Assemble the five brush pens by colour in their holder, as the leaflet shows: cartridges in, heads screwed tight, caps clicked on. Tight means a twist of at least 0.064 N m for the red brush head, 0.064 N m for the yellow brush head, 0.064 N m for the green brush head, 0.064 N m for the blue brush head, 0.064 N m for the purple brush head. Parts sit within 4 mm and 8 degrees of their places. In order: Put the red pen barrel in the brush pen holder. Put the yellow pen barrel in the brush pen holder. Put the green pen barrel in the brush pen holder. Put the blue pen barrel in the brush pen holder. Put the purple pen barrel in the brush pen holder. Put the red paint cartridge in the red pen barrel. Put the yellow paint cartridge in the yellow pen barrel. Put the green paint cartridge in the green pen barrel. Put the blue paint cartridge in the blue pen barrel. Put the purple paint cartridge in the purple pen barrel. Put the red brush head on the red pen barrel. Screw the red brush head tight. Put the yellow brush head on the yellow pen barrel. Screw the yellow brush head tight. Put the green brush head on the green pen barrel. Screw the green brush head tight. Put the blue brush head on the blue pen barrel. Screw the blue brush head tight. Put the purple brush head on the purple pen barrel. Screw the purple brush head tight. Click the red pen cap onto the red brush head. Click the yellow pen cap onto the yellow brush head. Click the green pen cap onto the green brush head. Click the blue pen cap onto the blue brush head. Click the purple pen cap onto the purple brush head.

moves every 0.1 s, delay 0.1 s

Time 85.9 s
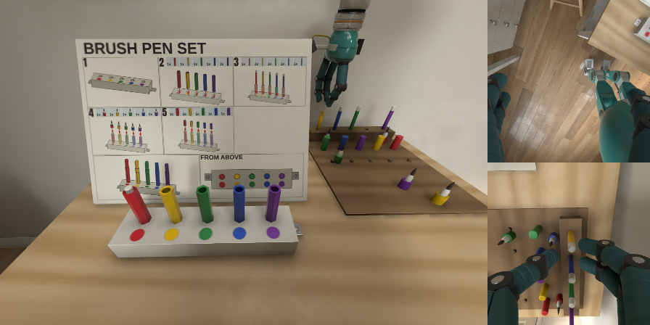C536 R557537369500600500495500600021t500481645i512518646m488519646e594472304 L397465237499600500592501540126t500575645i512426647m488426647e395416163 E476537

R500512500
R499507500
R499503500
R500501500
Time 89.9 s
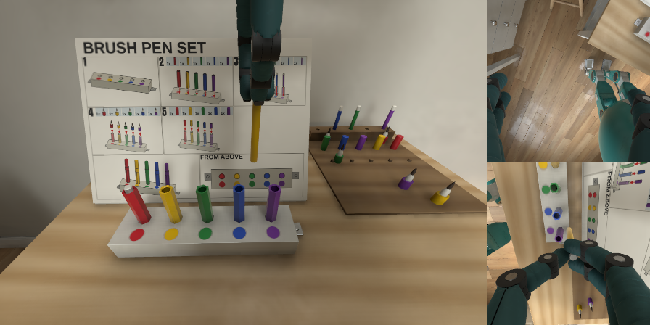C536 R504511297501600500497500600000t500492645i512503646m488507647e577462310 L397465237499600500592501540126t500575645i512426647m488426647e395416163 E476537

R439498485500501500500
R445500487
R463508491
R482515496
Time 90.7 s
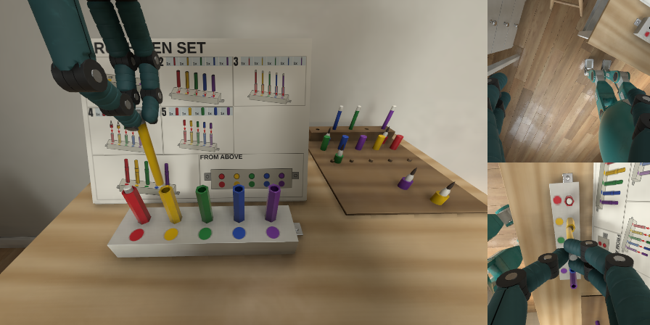C536 R473515290501600500499500600000t500492645i512503646m488507647e544464310 L397465237499600500592501540126t500575645i512426647m488426647e394416163 E476537

hold
R500503500503500499500
R500506500505500498500
R500508499
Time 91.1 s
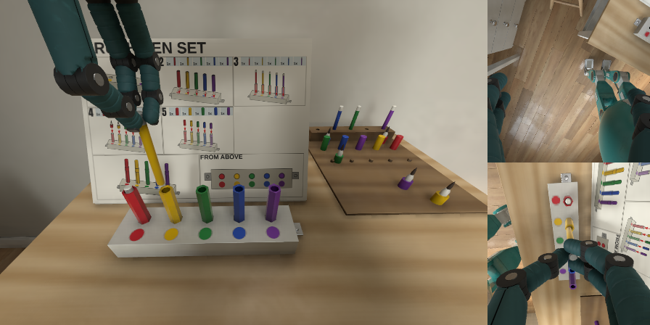C536 R474516290501600502499498600000t500492645i512503646m488507647e544464309 L397465237499600500592501540126t500575645i512426647m488426647e395416163 E476537

R500510500
R500513500
R500516500
R500523500
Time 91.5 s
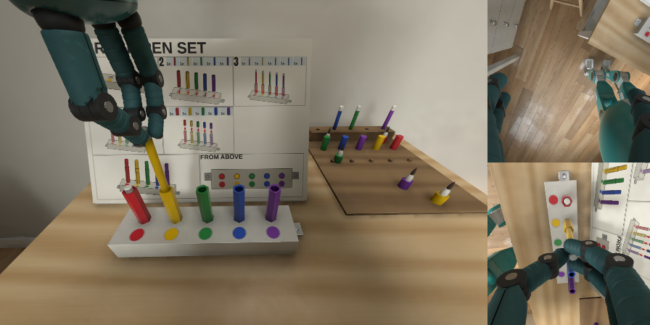C536 R473521290503600505499495600000t500492645i512503646m488507647e543466309 L398465237499600500592501540126t500575645i512426647m488426647e395416163 E476537

R500529500
R500531500
R500530500e499513498
R500524500
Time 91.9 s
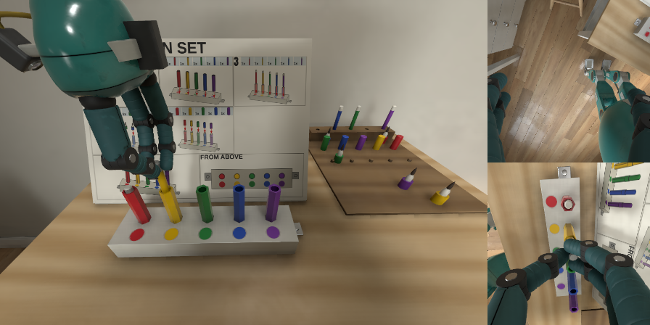C536 R474531290503600505499496600000t500492645i512503646m488507647e543473309 L397465237499600500592501540126t500575645i512426647m488426647e395416163 E476537

R500517500
R500509500
hold
hold
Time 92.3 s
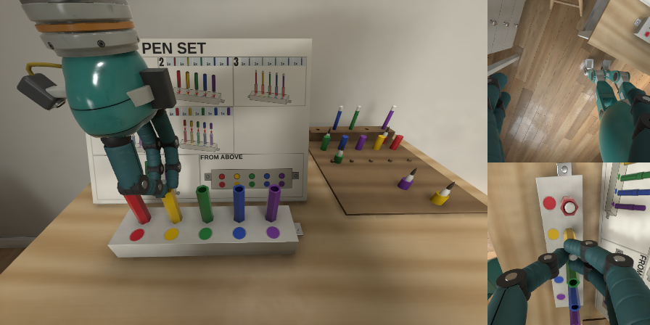C536 R473539290503600505499495600000t500492645i512503646m488507647e544476308 L397465237499600500592501540126t500575645i512426647m488426647e395416163 E476537

R500500500
hold
Rt500499500i500503500m500501500
Rt500493500i500510500m500507500
Rt500490500i500514500m500511500
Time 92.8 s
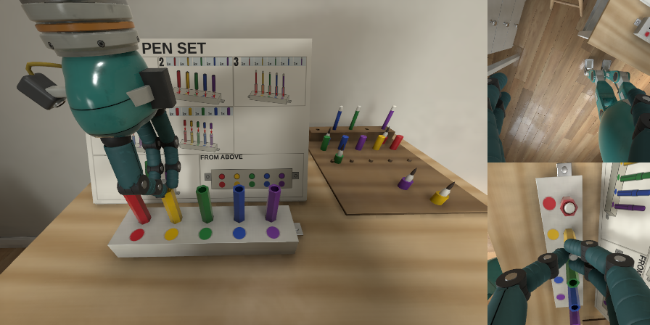C536 R473539290503600505499495600000t500491645i512504646m488507647e544476308 L397465237499600500592501540126t500575645i512426647m488426647e395416163 E476537

Rt500491500i500514500m500510499
Ri500511500m500508499
Ri500505500m500504500
Ri500501500m500501500
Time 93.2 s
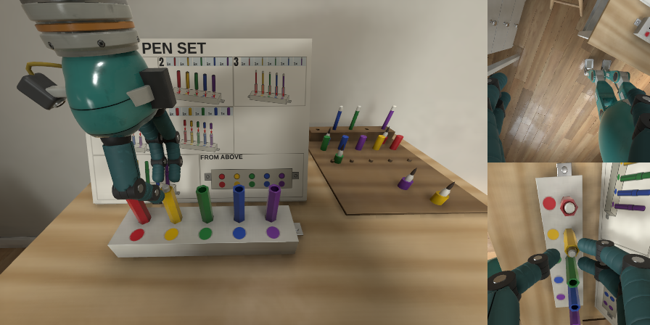C536 R473539290503600505499495600020t500482645i512519646m488518646e544476308 L397465237499600500592501540126t500575645i512426647m488426647e395416163 E476537

R500498500
R500489500i500499500m500499500
R502479500
R513476503
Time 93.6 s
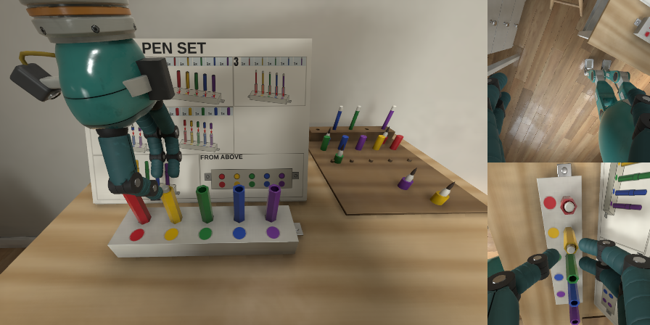C536 R474536290503600505499495600021t500481645i512519646m488518646e544475309 L397465237499600500592501540126t500575645i512426647m488426647e395416163 E476537

R528479506500499499500
R544488511500498500500
R556496513500497500500
R561501514500497500500
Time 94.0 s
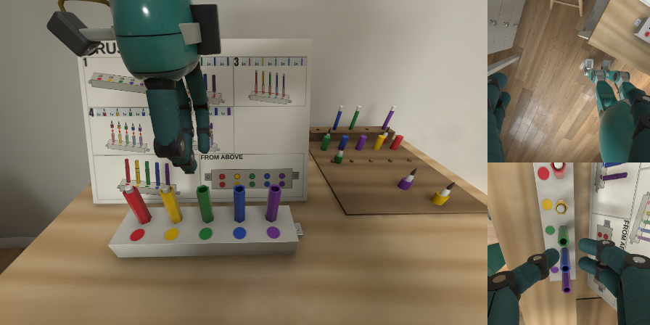C536 R488529293502600505497495600020t500481645i512518646m488518646e555471311 L397465237499600500592501540126t500575645i512426647m488426647e395416163 E476537

R561501514500497500500e565491495
R561501514499497499500e565488489
R561501515499498499500e565487482
R560501519499498500500
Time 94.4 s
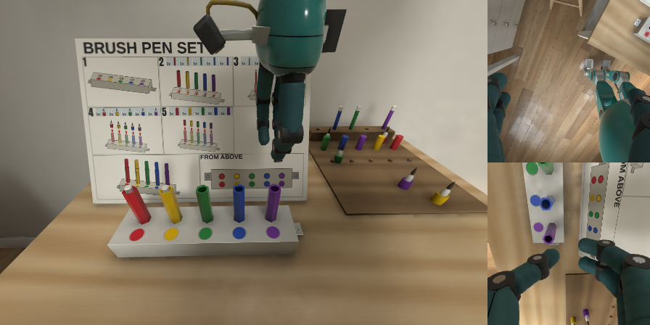C536 R514529299502600505492496600020t500481645i512518646m488518646e583467309 L397465237499600500592501540126t500575645i512426647m488426647e394416163 E476537

R558501523499497500500
R555501530
R550500537500498500500
R543500543499497500500
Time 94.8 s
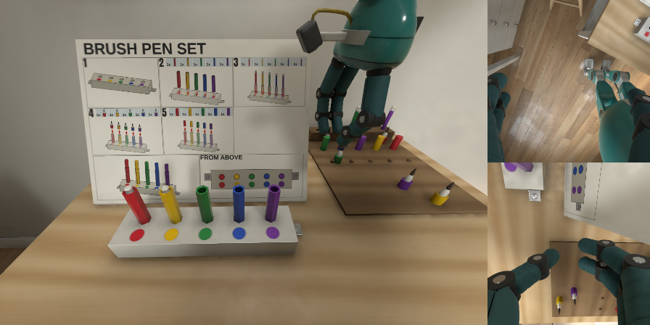C536 R539530310501600504489497599020t500481645i512518646m488518646e609461297 L397465237499600500592501540126t500575645i512426647m488426647e395416163 E476537

R540500549
R537500551499498500500
R535500552
R534501552500498500500e498500502
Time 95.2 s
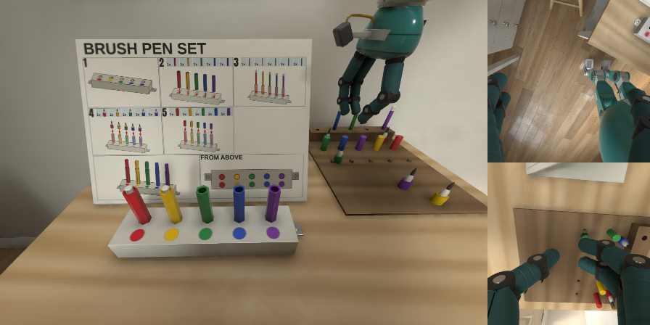C536 R556530331501600501486499599020t500481645i512518646m488518646e617458290 L397465237499600500592501540126t500575645i512426647m488426647e395416163 E476537

R534501552500498500500
R535500553500498500500
R534500552500498500500
R533503550
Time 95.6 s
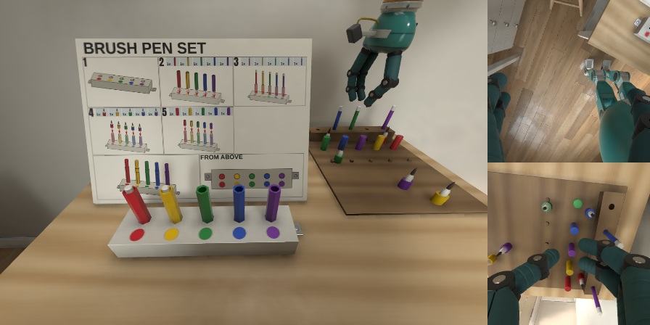C536 R569530350500600500484500599020t500481645i512518646m488518646e615460292 L397465237499600500592501540126t500575645i512426647m488426647e395416163 E476537

R528507544500499500500
R519514529
R508518513
R502513504501499499500
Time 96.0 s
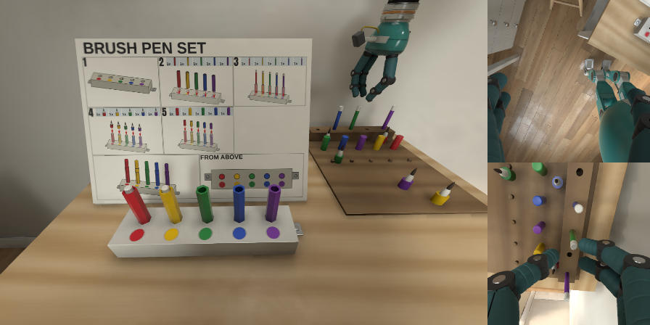C536 R582534369499600499482501598020t500481645i512518646m488518646e606465298 L397465237499600500592501540126t500575645i512426647m488426647e395416163 E476537

hold
R499501500
hold
hold
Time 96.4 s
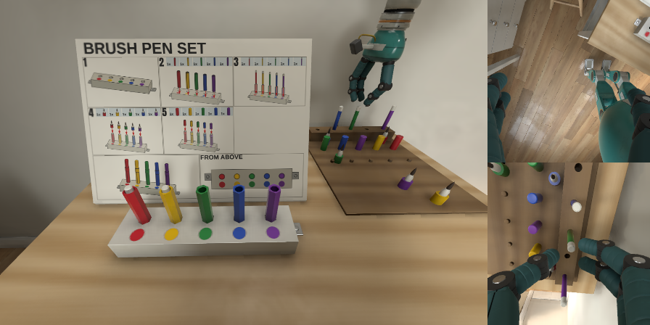C536 R582536369500600500482500598020t500481645i512518646m488518646e605467299 L397465237499600500592501540126t500575645i512426647m488426647e395416163 E476537

hold
R500506499
R500513499
R500514499
R501509500
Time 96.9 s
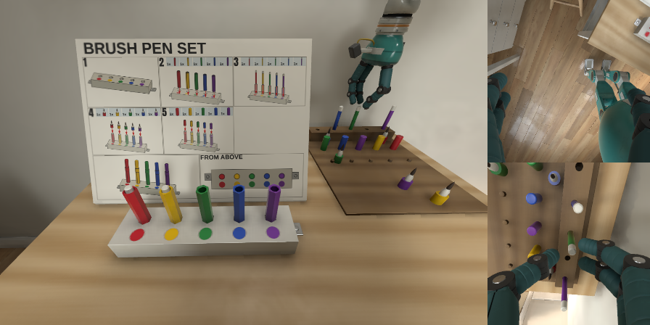C536 R582539369500600500482500598020t500481645i512518646m488518646e605468299 L397465237499600500592501540126t500575645i512426647m488426647e395416163 E476537

R500504500
R500502500
hold
hold
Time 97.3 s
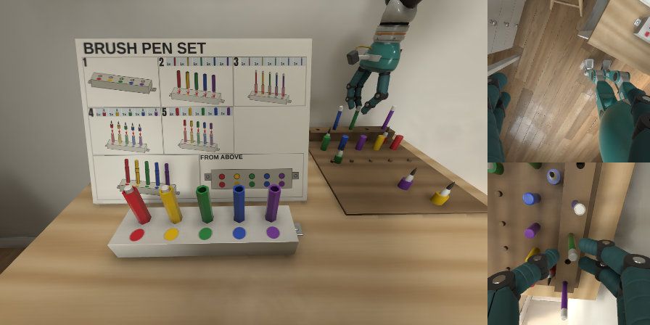C536 R582542369500600500482500598020t500481645i512518646m488518646e605470299 L397465237499600500592501540126t500575645i512426647m488426647e395416163 E476537

Rt500504500i500497500m500497500
Rt500505500i500496500m500496500
Rm500496500
Rt500505500i500496500m500496500
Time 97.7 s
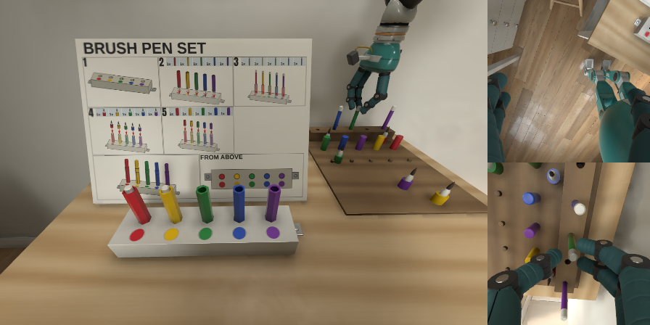C536 R582542369500600500482500598014t500485645i512516646m488515646e605470299 L397465237499600500592501540126t500575645i512426647m488426647e395416163 E476537

Rt500505500i500496500m500496500
Rt500505500i500496500m500496500
Rt500505500i500496500m500496500
Rt500505500i500496500m500496500
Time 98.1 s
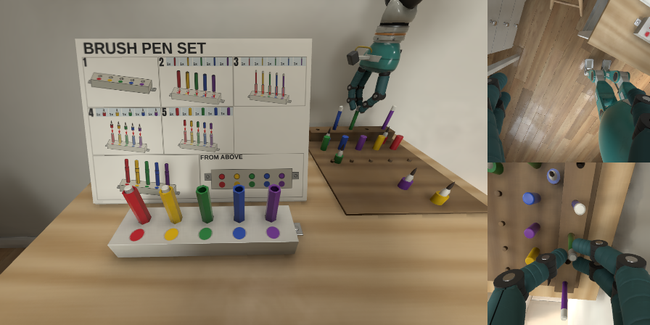C536 R582542369500600500482500598004t500491645i512511646m488511646e605470299 L397465237499600500592501540126t500575645i512426647m488426647e395416163 E476537

Ri500496500m500496500
Rt500499500i500496500m500495500
Rt500499500i500495500m500495500
Rt500503499i500499499m500499499
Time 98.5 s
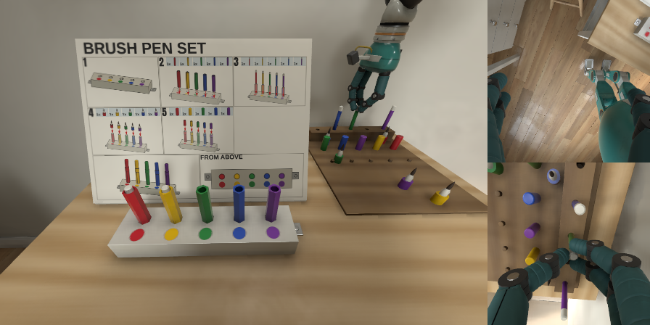C536 R582542369500600500482500598000t500492646i512508647m488507647e605470299 L397465237499600500592501540126t500575645i512426647m488426647e395416163 E476537

R500498500t500505498m500500499
R500491500i500500499m500500499
R500482500
R500476500
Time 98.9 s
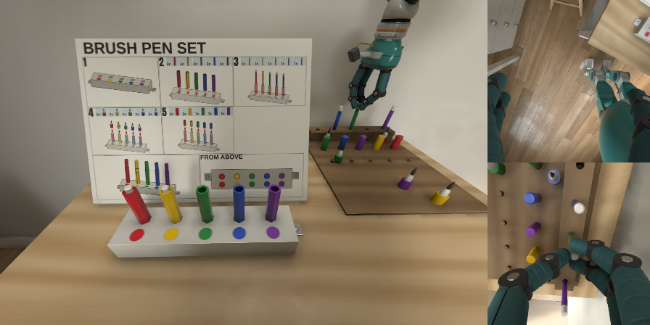C536 R582539369500600500482500598000t500494645i512509646m488507646e605469299 L397465237499600500592501540126t500575645i512426647m488426647e395416163 E476537

R499474499e502485499
R495468493
R491462485
R481467470
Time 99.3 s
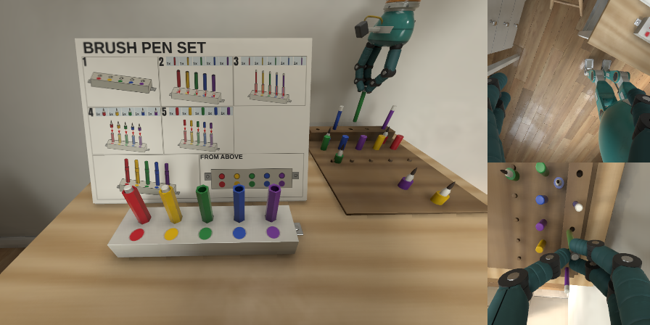C536 R580526367500600500482500598000t500494645i512509646m488507646e607463298 L397465237499600500592501540126t500575645i512426647m488426647e395416163 E476537

R472479456
R468488449
R465490448
R463493449 L500500500
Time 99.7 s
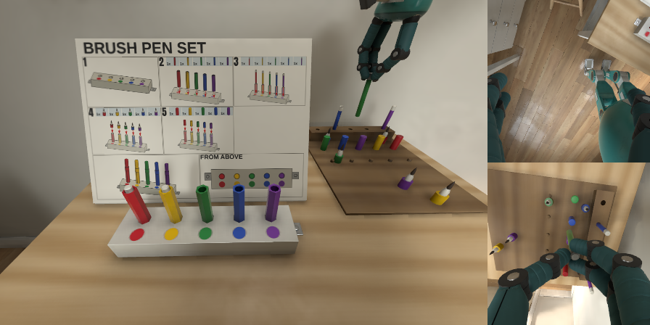C536 R569517349500600501482499598000t500494645i512509646m488507646e615456291 L397465237499600500592501540126t500575645i512426647m488426647e395416163 E476537

R461494449e502491496
R459496450
R457496451
R455499453
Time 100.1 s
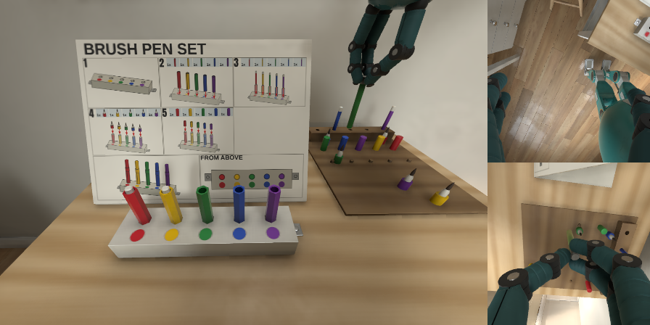C536 R552515327500600501482499598000t500494645i512509646m488507646e617452289 L398465237499600500592501540126t500575645i512426647m488426647e395416163 E476537

R453498456499500500500
R449497461
R446496465e456506529
R444496471e449505528
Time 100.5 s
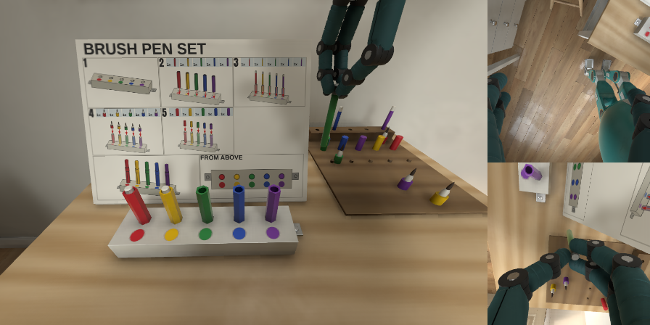C536 R531514309501600501482499598000t500494645i512509646m488507646e607455297 L398465237499600500592501540126t500575645i512426647m488426647e395416163 E476537

R442496474e442506526
R441495476e438504520
R441496476e435503515
R443496478e438501509
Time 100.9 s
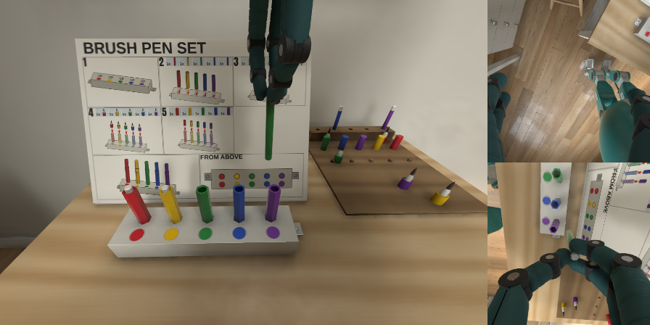C536 R505512298501600500482500598000t500494645i512509646m488507646e582457309 L398465237499600500592501540126t500575645i512426647m488426647e395416163 E476537

R448500479
R464507486
R482514493
R495512498
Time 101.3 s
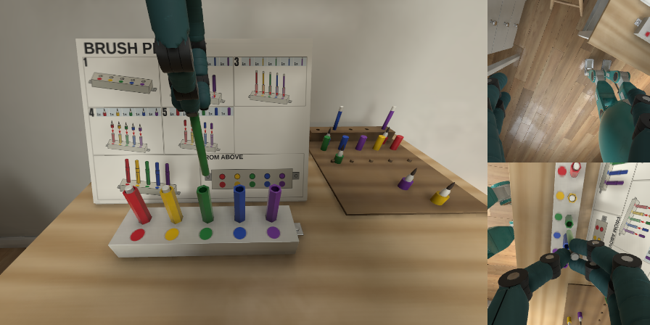C536 R487513291501600501482500598000t500494645i512509646m488507646e559458311 L397465237499600500592501540126t500575645i512426647m488426647e395416163 E476537

hold
hold
hold
R501503499502500502500
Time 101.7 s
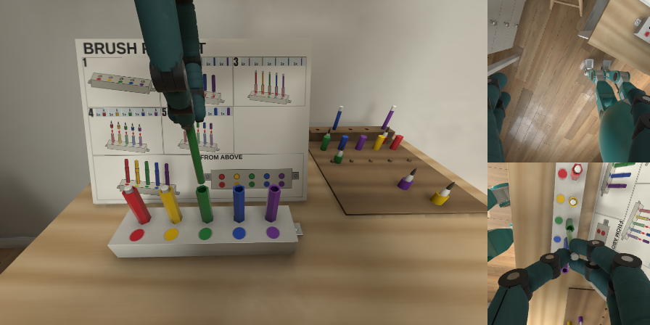C536 R486515291501600500482500598000t500494645i512509646m488507646e557460311 L397465237499600500592501540126t500575645i512426647m488426647e395416163 E476537

R501505498504500503500
R501508498504500502500
R501510498
R500513499
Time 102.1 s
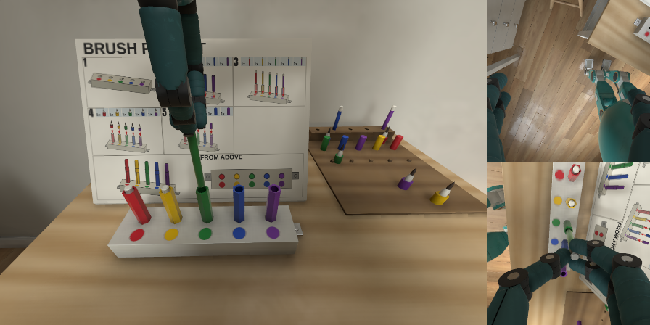C536 R486518290498600505482495598000t500494645i512509646m488507646e558461311 L398465237499600500592501540126t500575645i512426647m488426647e395416163 E476537

R500515500
R500522501
R500528500
R500531500
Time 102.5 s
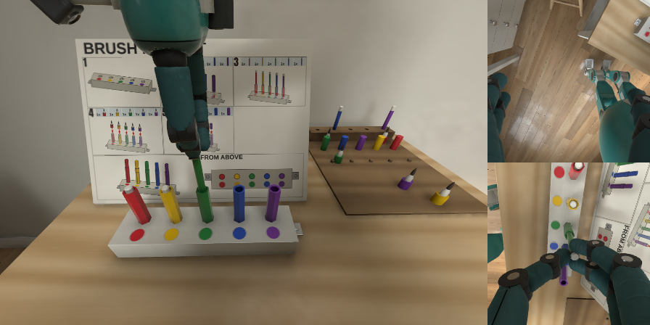C536 R486526290498600505482495598000t500494645i512509646m488507646e558465311 L398465237499600500592501540126t500575645i512426647m488426647e395416163 E476537

R500531500
R500526500
R500518500
R500508500
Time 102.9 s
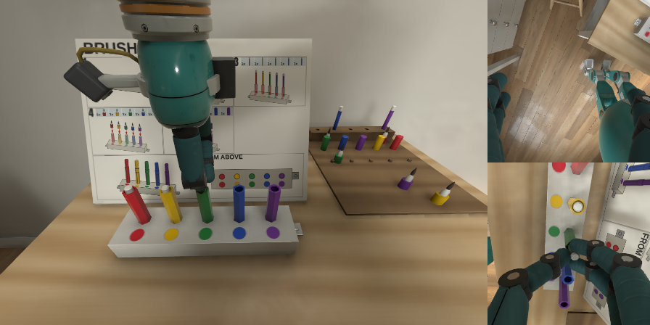C536 R486538290498600505482495598000t500494645i512509646m488507646e558473311 L398465237499600500592501540126t500575645i512426647m488426647e395416163 E476537

R500503500
hold
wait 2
Rt500499500i500501500m500502500
Rt500492500i500506500m500507500
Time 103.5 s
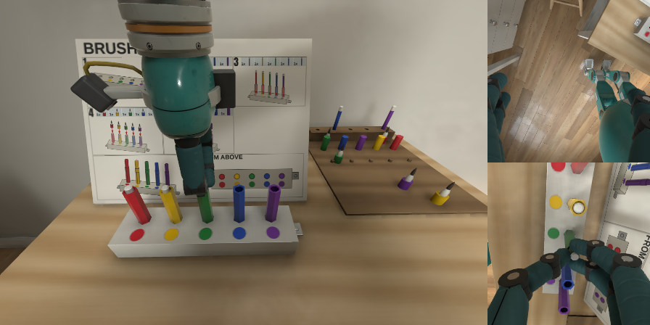C536 R486539290498600505482495598000t500494645i512509646m488507646e558474311 L398465237499600500592501540126t500575645i512426647m488426647e395416163 E476537

Rt500488500i500508500m500510500
Rt500489500i500508500m500510500
Ri500507500m500508500
Ri500503500m500503500
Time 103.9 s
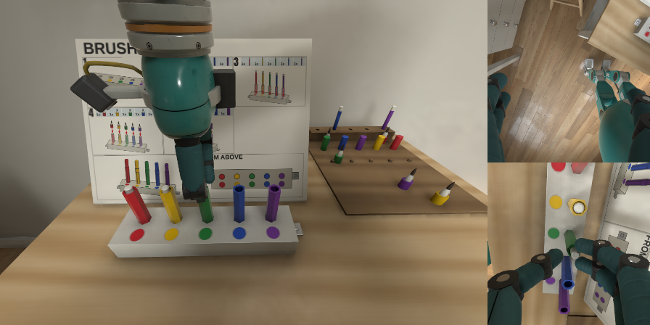C536 R486539290498600505482495598015t500484645i512516646m488516646e558474311 L398465237499600500592501540126t500575645i512426647m488426647e395416163 E476537

hold
R500498500i500499500m500499500
R500488500
R503477501e504483502
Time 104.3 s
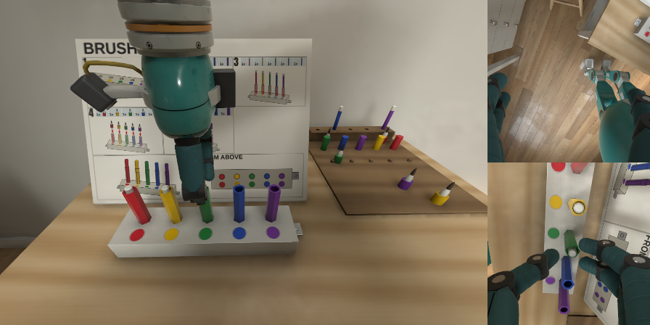C536 R486539290498600505482495598021t500481645i512519646m488519646e558474311 L398465237499600500592501540126t500575645i512426647m488426647e395416163 E476537

R517475504
R534480508
R551489512
R560497515
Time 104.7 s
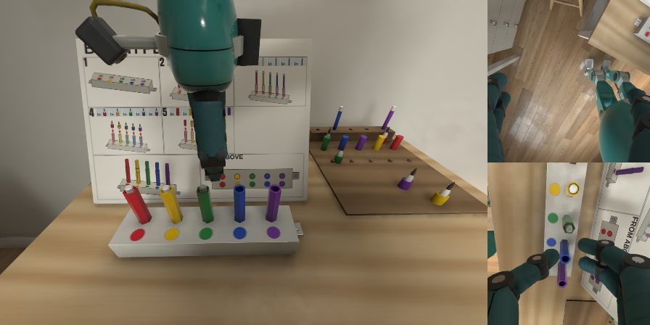C536 R494530292498600505482494598020t500481645i512518646m488518646e566467311 L398465237499600500592501540126t500575645i512426647m488426647e395416163 E476537

R565501517
R565501518
R562501522499500499500e564481470
R560501528
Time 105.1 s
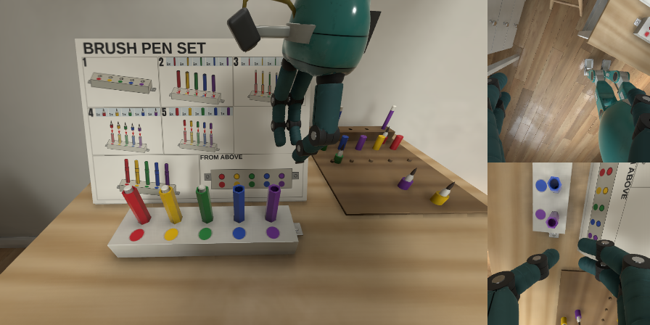C536 R520529298497600505482495598020t500481645i512518646m488518646e596463304 L398465237499600500592501540126t500575645i512426647m488426647e395416163 E476537

R554502538
R548503546499500499500
R540502553499500499500
R534503557499500499500
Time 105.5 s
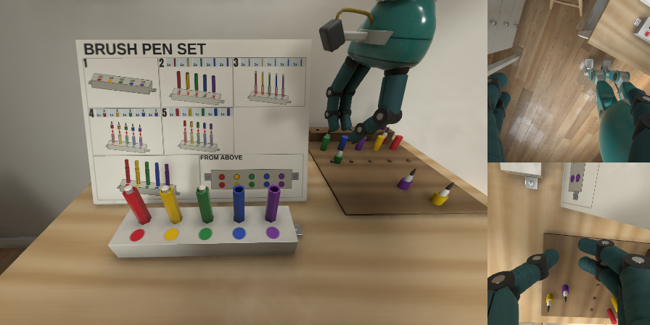C536 R544530314498600503482496598020t500481645i512518646m488518646e615456291 L398465237499600500592501540126t500575645i512426647m488426647e395416163 E476537

R531502560499500499500
R529501561
R525500561500500499500
R523500561500500499500e479508518
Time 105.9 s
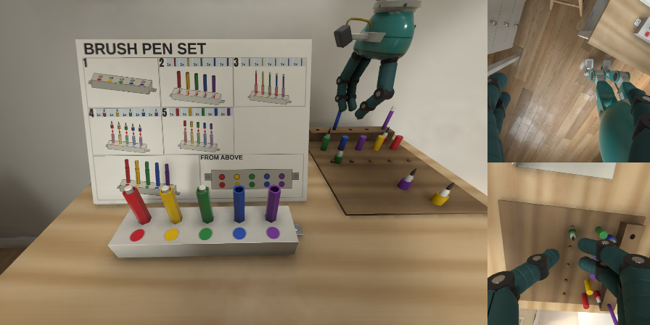C536 R557531336499600501482499598020t500481645i512518646m488518646e615458291 L398465237499600500592501540126t500575645i512426647m488426647e395416163 E476537

R521500561500500499500
R518503555
R511510538
R505518518
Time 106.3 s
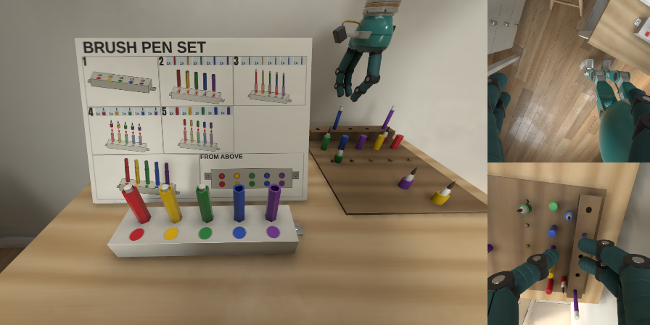C536 R568531364499600500482500598020t500481645i512518646m488518646e605462300 L397465237499600500592501540126t500575645i512426647m488426647e394416163 E476537

R502514506
R500505501
hold
hold
